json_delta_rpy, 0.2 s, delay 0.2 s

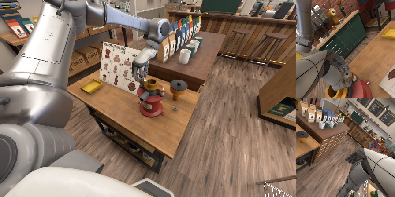R 407 -388 444, 0 0 -100, 100 0 0, 104, tips 9 -10 133, 25 112 135, 7 113 135, -11 113 131. L 552 269 219, 0 -2 -100, 93 -36 1, 29, tips 15 -28 134, 25 -73 136, 7 -73 136, -11 -43 71. Base. Head 25 45. Camera 129 33 546, 64 30 -71, 42 -91 0

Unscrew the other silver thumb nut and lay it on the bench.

{"right": {"position": {"x": 0.1, "y": 0.3, "z": 0.1}}, "left": {"position": {"x": -0.2, "y": 0.4, "z": -0.3}, "rotation": {"roll": 0.2, "pitch": -0.1, "yaw": -24.6}}}
